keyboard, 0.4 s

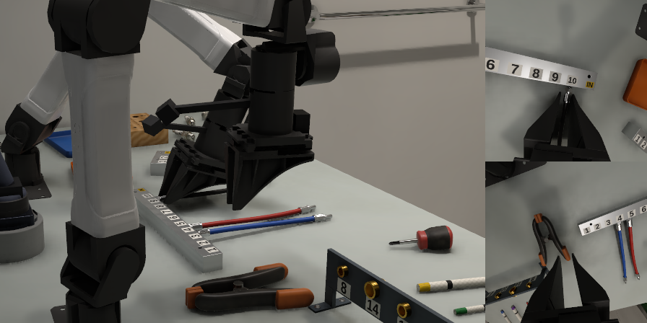R -3 358 984, -2 100 -1, -30 0 95, 21. L -117 455 1261, -39 92 -4, -46 -15 87, 19. Camera 1278, 1 30 95, 100 -2 0

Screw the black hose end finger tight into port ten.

L> a2 i5 j3 x19
